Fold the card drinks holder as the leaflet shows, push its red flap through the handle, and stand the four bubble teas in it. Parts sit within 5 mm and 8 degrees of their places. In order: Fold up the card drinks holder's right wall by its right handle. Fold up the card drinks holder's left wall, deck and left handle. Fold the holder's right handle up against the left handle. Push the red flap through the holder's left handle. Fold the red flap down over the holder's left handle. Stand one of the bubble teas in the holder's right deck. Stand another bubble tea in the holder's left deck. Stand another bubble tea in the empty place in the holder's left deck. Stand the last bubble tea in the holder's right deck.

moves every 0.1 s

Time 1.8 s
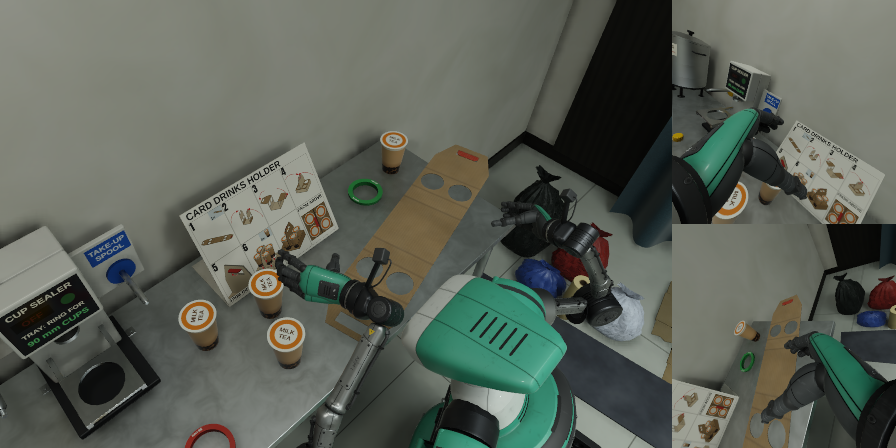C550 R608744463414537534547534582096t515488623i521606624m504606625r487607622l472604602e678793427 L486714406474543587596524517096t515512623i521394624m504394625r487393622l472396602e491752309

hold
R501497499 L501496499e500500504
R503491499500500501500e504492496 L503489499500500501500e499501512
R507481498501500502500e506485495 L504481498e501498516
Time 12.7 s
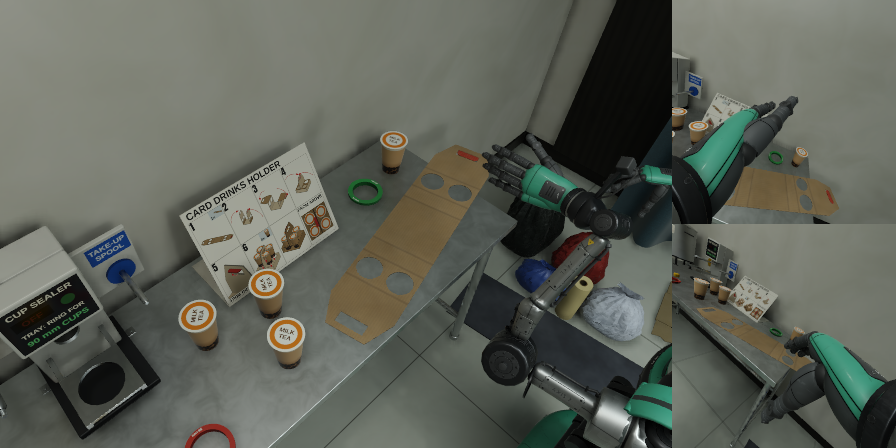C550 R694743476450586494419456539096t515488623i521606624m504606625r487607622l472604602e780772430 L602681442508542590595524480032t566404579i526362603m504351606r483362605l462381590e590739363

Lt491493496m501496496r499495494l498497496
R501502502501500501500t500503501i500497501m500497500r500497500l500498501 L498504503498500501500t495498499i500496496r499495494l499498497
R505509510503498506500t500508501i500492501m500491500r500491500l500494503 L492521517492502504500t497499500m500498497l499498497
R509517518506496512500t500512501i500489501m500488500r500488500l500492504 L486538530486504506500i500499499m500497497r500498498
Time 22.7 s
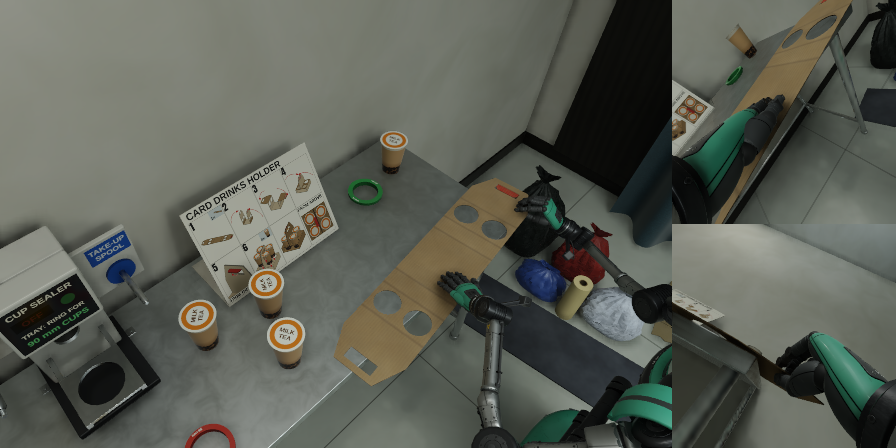C550 R653806526412521543481402509000t517540624i525552626m505551624r487549623l472549610e722797430 L593814435497599510526510404030t555397575i527356597m504347602r483355597l460377585e585772324

Rm500493497
Ri497480491
Rr502493497
hold
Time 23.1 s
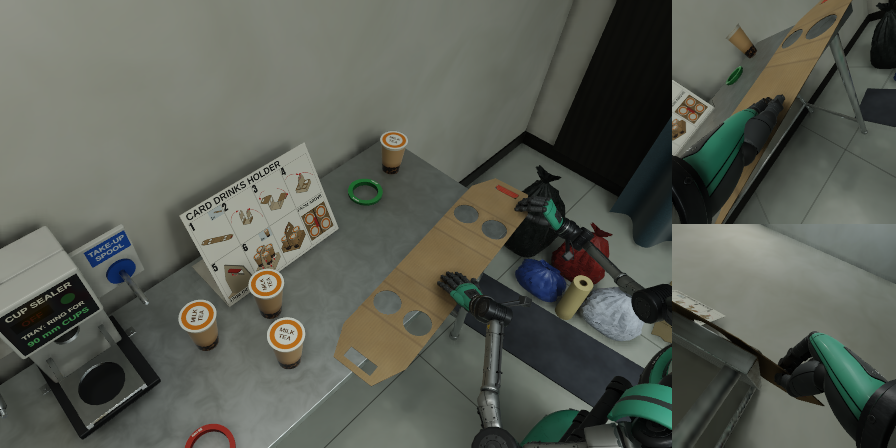C550 R653806526412521542481402509000t516541624i521553626m504552625r487549623l472549609e721797430 L593814435497599510526510404030t555397575i527356597m504347602r483355597l460377585e585772324

R501494499503501497500 L500506498
R502482495508501492500 L500508497496502499500
R503471492513502488500 L499509497496503499500
R502467489514502487500 L500509496496503498500
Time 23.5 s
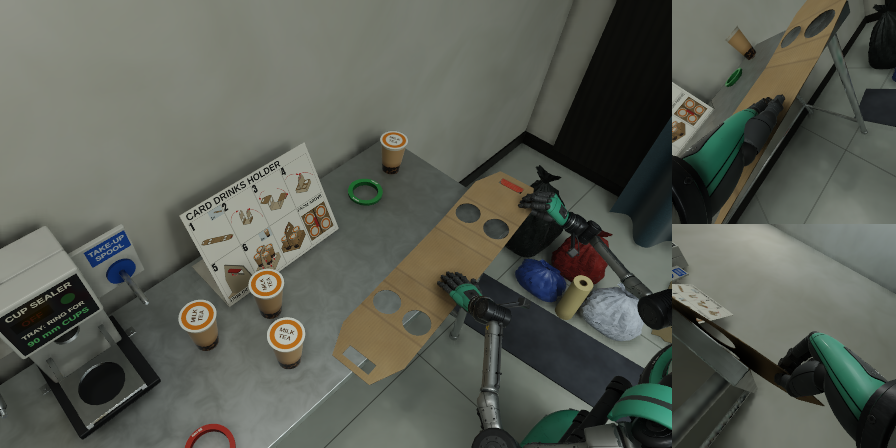C550 R654798524416525547469405496000t516540624i521552626m504551625r487549623l472549609e725800427 L593814435497599511524511404030t555397575i527356597m504347602r483355597l460377585e584772323

R501467487514503487500 L499509496496503498500
R500467486514503487500m500494497r502493496e525504492 L499508497495503498500
R498465484514503487500e527501495 L499508497495503499500
R496463481514503487500e529498498 L499508497495504499500m501513513
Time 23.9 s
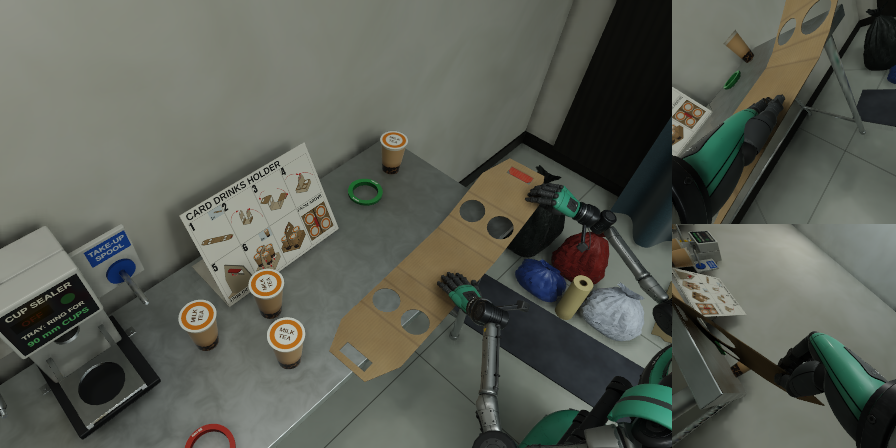C550 R655784518423530557451415479000t516540624i521552626m503551625r487549622l472549609e735801423 L592815434497599512520512403030t555397575i527356597m505347602r483355597l460377585e584772322

R495462479514503487500 L499508497495504498500
R493463477513503487500 L499508496494504498500
R490465477513503487500 L499508497494503498500
R486466476513503487500m501495498 L499508497495503499500m502512512
